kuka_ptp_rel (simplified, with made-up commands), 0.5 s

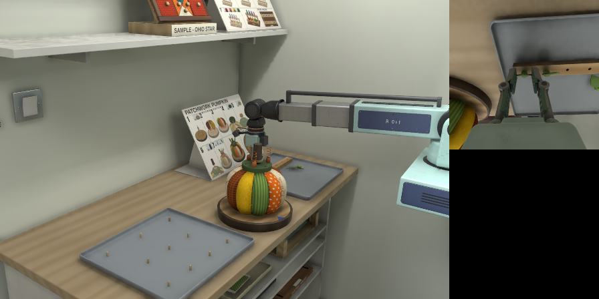R joints -5 86 109 109 0 -89 6, 712 63 61, -5 0 -100, -1 -100 0, 29. Torso joints 666. Base. Camera -81 1462 661, 53 -79 -32, -82 -56 2

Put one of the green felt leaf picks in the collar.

PTP_REL {A1 -1.07, A2 4.62, A3 -2.6, A4 -2.6, A5 -0.03, A6 -4.58, A7 -0.42}
GRIP(0.0)
